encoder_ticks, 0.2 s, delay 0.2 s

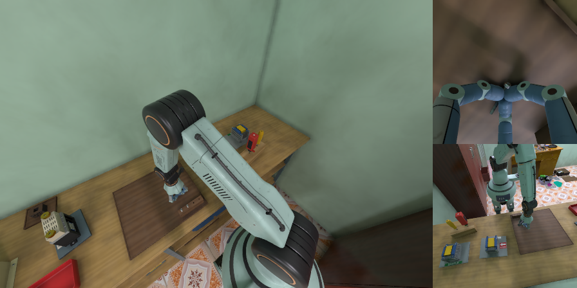R joints -18 46 112 -3 18 -167, 424 144 7, 0 1 -100, -99 -13 0, 1, tips 0 -10 133, 6 4 133, -7 5 133. Torso joints 316. Base. Camera 33 164 768, 55 -39 -73, -58 -82 0
1845,2571,3320,2014,2249,149,1,0,-10,133,6,4,133,-7,5,133,316,0,0,2048

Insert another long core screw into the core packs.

1844,2556,3325,2015,2260,149,0,0,-7,131,1,1,130,-3,1,130,316,0,0,2048
